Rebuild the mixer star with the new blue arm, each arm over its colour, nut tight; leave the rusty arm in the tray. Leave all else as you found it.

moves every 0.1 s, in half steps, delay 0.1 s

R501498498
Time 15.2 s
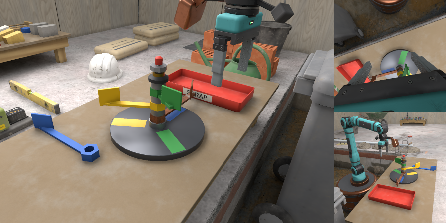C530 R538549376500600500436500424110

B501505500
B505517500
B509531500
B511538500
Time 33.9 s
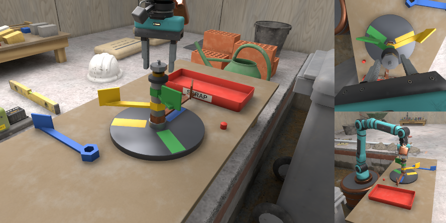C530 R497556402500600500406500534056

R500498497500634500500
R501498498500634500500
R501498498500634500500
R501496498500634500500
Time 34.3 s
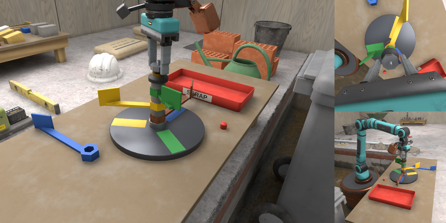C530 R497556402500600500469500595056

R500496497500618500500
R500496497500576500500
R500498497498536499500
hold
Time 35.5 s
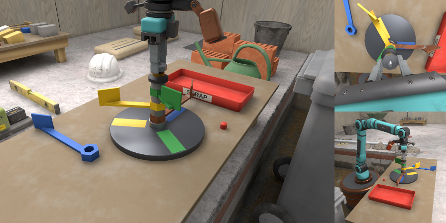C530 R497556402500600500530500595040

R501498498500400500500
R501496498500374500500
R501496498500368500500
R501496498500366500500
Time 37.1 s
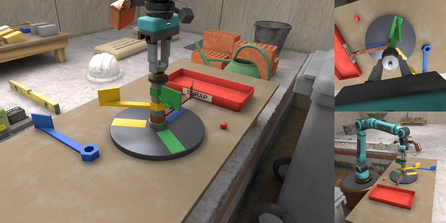C530 R498556402500600500463500407040

R498496499500366500500
R498496499500364500500
R498496499500364500500
R498496499500364500500
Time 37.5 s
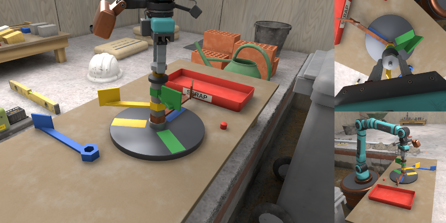C530 R498556402500600500541500409040

R497496497500366500500
R497496497500366500500
R498496496500366500500
R498496496500366500500
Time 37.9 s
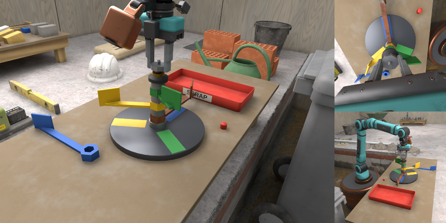C530 R497556402500600500590500457040

R498496496500366500500
R500498497500372500500
R500498497500410500500
R500498497500452500500
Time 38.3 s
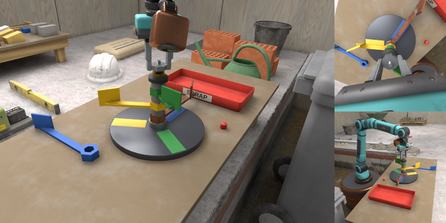C530 R497556402500600500592500539040

hold
hold
hold
R500498497500500500516
hold
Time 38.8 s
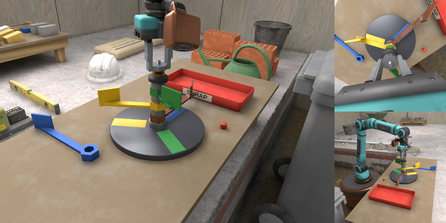C530 R497556402500600500589500545040

hold
hold
R501496496500508500500
R500496497500546500500
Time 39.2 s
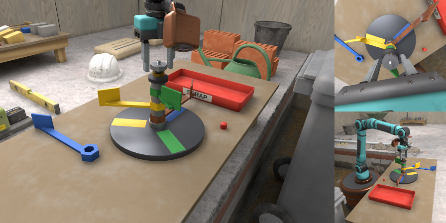C530 R497556402500600500589500545056

R500496497500588500500
R501498498500620500500
R501498498500632500500
R501498498500634500500
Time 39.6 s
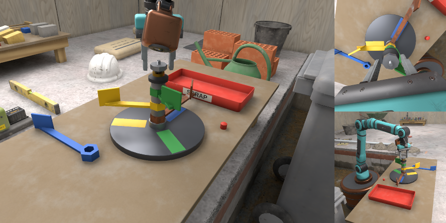C530 R497556402500600500600500496056

R501496498500636500500
R501496498500634500500
R503496497502634501500
R501498496502634501500
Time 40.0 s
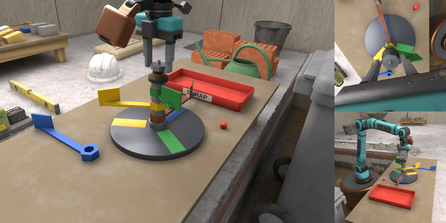C530 R497556402500600500573499432056

R501498496502634501500
R500498497500634500500
R500498500500634500500
R501498498501636498500
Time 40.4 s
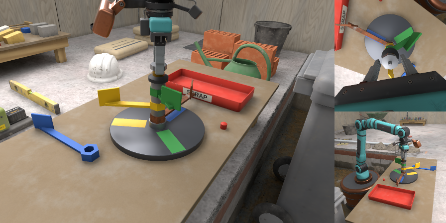C530 R497556402500600499492499400056

R501496498501636498500
R501496496503634500500
R500496497503634500500
R500498497503634500500
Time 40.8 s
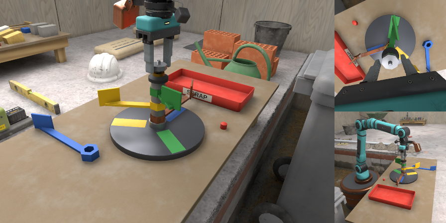C530 R497556402500600500422500437056

R500498497500634500500
R501498498500634500500
R501498498500634500500
R501496498501634498500
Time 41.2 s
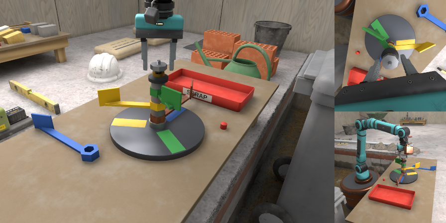C530 R497556402500600500401500513056

R500496497501634498500
R500496497500634500500
R500498497500634500500
R501498498500634500500
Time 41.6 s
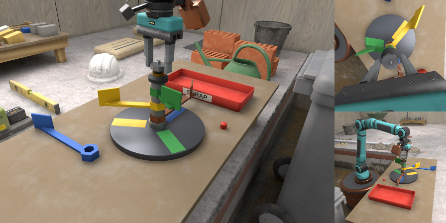C530 R497556402500600500440500580056

R501498498500634500500
R501498498500634500500
R500498497500604500500
R500498497498560499500
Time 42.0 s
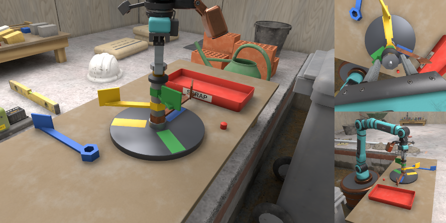C530 R497556402500600501516500599056

hold
hold
R501496498
R501496498500498500460
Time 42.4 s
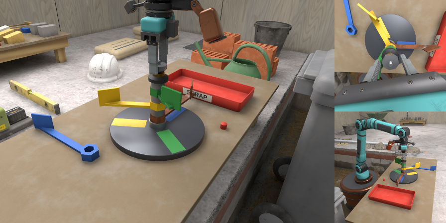C530 R497556402500600500532500595056

R501496498500498500460
R501498498500500500460
R500498497502500501490
R500498497500498500490
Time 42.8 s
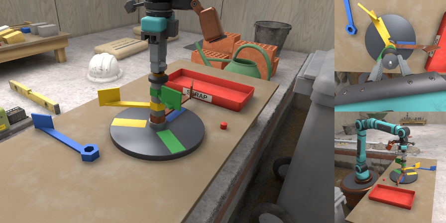C530 R497556402500600500532500595040

R500498497500468500490
R500498497500424500500
R500498497500386500500
R501498498500370500500
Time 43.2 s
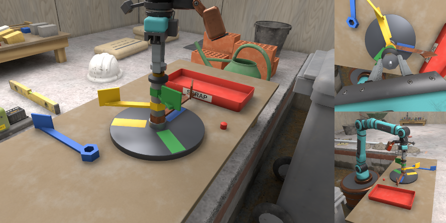C530 R497556402500600500497500600040

R501498498500366500500
R501498498500366500500
R501498498500366500500
R501498498500366500500
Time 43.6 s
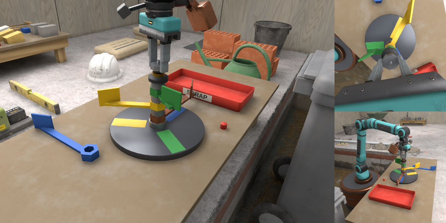C530 R497556402500600500426500568040

R501498498500366500500
R498498499500366500500
R498498499500366500500
R498498499498366499500
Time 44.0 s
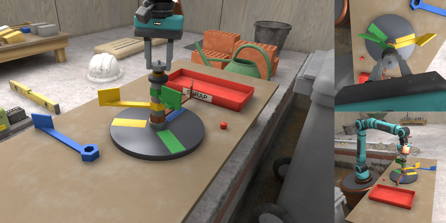C530 R497556402500600500400500494040

R500498500498364499500
R500498500498364499500
R498498499500364500500
R498498499500366500500
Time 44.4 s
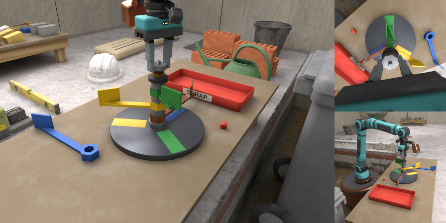C530 R497556402500600500436500424040

R498498499500366500500
R498498499500366500500
R498498499500366500500
R498498499500366500500
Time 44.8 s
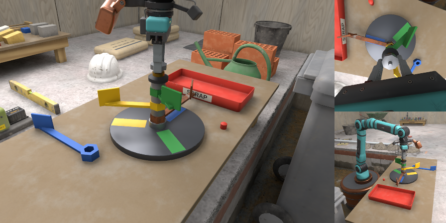C530 R498555402500600500510500401040

R498498499500366500500
R498498499500364500500
R498498499500364500500
R500498497500366500500
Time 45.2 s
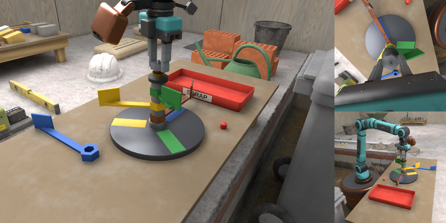C530 R497555402500600500572500431040

R500498497500366500500
R500498497500366500500
R500498497500364500500
R500498497500386500500
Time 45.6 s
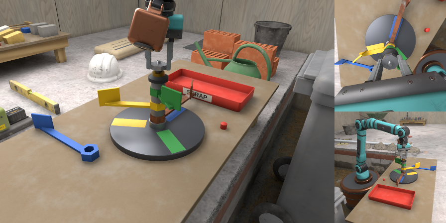C530 R497555402500600500600500504040

R500498497500428500500
hold
hold
hold
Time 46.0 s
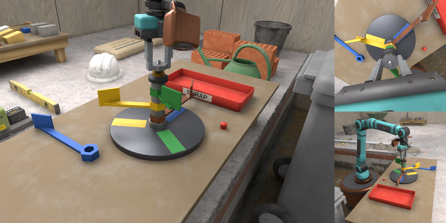C530 R497555402500600500590500544040

hold
R500498497500500500516
hold
hold
hold
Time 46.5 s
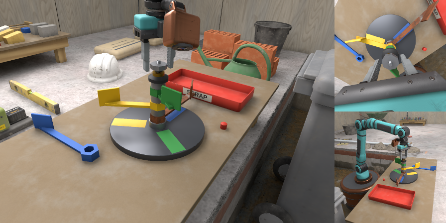C530 R497555402500600500590500544056

R501496498500520500500
R501496498500562500500
R501496498501602498500
R500498497501626498500
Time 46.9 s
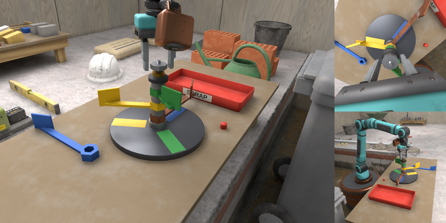C530 R497555402500600500597500526056

R500498497500634500500
R500498497500636500500
R503496497502636501500
R503496497502634501500
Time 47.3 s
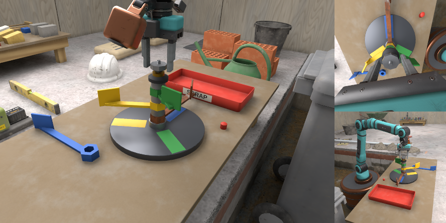C530 R497555402501600500581499441056

R503498497502634501500
R501498498502634501500
R498498499500634500500
R500496497500634500500
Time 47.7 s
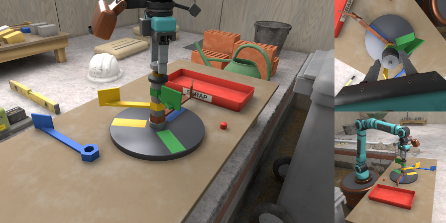C530 R497555402500600500513500401056

R500496497502634501500
R503498497503634500500
R501498498503634500500
R501498498500634500500
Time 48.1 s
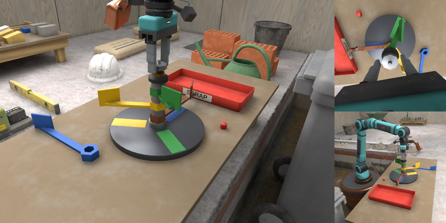C530 R497555402500600500438500422056

R500498497500634500500
R500496497500634500500
R500496497501634498500
R500496497501634498500
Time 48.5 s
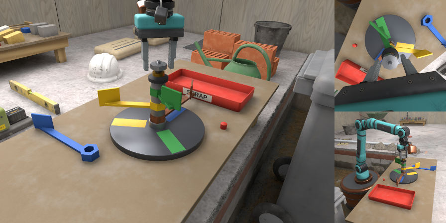C530 R497555402500600499402500480056

R501498498501634498500
R501498498501634498500
R501498498500636500500
R500498497500636500500
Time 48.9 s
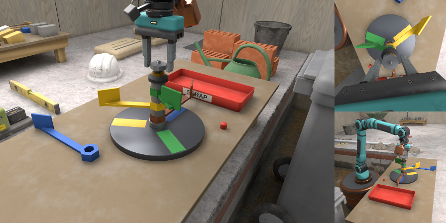C530 R497555402500600500424500565056

R500498497500634500500
R500496497500634500500
R501496498500634500500
R501496498500624500500
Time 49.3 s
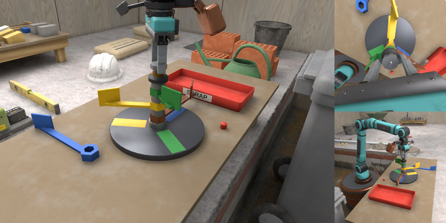C530 R497555402499600500495500600056

R501498498498586499500
hold
hold
hold
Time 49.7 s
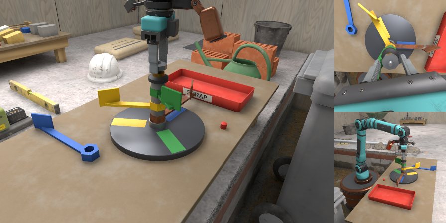C530 R497555402500600500532500595056

hold
R500498497500500500460
R500498497500500500460
R500498497500500500460
R500498497500500500490
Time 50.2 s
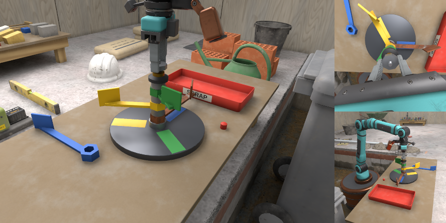C530 R497555402500600500532500595040

R500498497500490500490
R501496498500450500490
R501496498500408500500
R501496498500378500500
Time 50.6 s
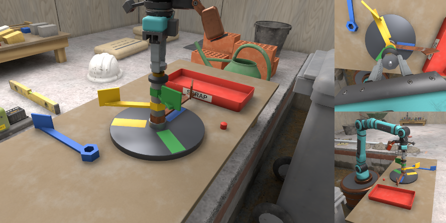C530 R497555402500600500509500600040

R500496497500368500500
R500496497500366500500
R500496497500366500500
R501496498500366500500
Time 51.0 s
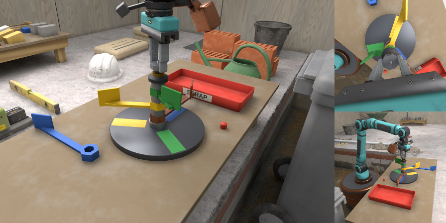C530 R497555402500600500435500576040

R501496498499364502500
R500496500499364502500
R500496500499366502500
R498496499500366500500
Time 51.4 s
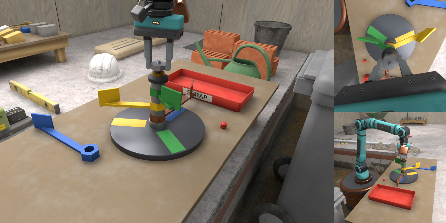C530 R497555402500600500400500506040

R498496499500366500500
R498496499500364500500
R498496499500366500500
R498496499498366499500
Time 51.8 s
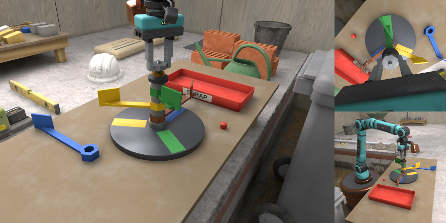C530 R497555402500600500427500432040

R498496499498366499500
R498496499498364499500
R498496499500364500500
R498496499500366500500
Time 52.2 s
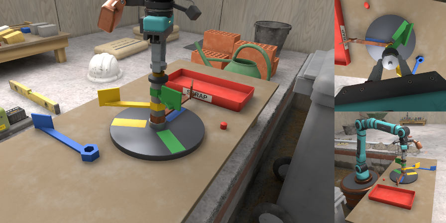C530 R498555402500600500498500400040

R498496499498366499500
R498496499498366499500
R498496499498366499500
R500496497498366499500
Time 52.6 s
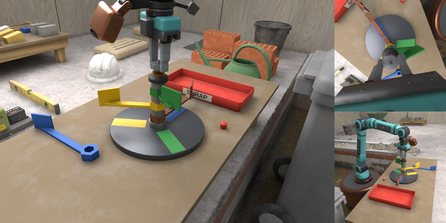C530 R497555402500600500563500423040

R500496497498366499500
R500496497498364499500
R500496497498364499500
R500496497498368499500
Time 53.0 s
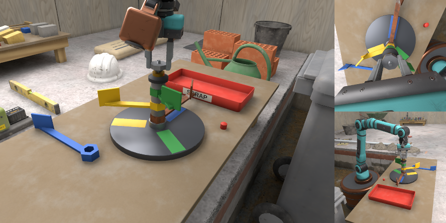C530 R497555402500600500600501492040

R500496497498402499500
R500498497500446500500
hold
hold
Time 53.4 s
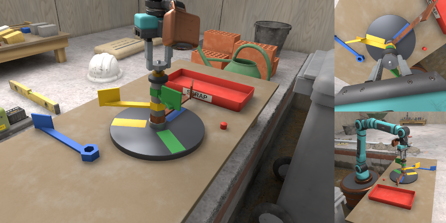C530 R497555402499600500590501544040

hold
R500498497500500500516
hold
hold
hold
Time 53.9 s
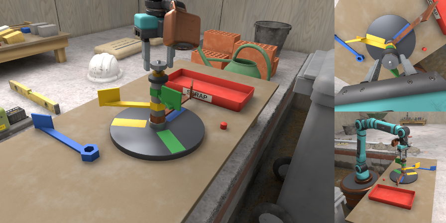C530 R497555402499600500590501544056

R501496498501502498500
R501496498501536498500
R500496497500580500500
R500498497500616500500
R501498498500630500500
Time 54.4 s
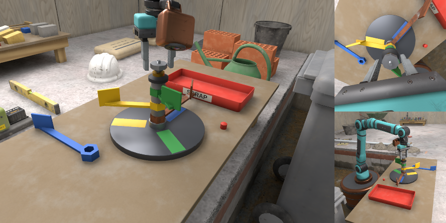C530 R497555402500600500598500519056

R501498498500634500500
R501496498500636500500
R503496497502636501500
R501498496502634501500
